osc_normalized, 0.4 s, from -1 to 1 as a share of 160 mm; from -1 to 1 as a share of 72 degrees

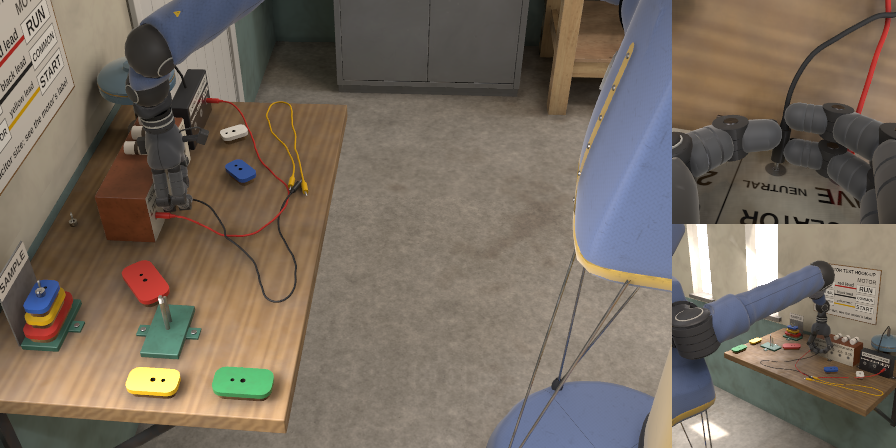R 921 34 41, -7 -2 -100, -28 96 0, 1, tips 0 -13 158, 15 10 160, -15 11 160. Base. Camera 232 1197 1057, 23 -73 -64, -96 -27 -4

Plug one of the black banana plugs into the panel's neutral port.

[0.005, 0.001, 0.002, 0.000, 0.000, 0.000, 1.00, 0.000, 0.018, -0.015, 0.000, -0.014, -0.012, 0.000, -0.012, -0.012, 0.000, 0.000, 0.000]
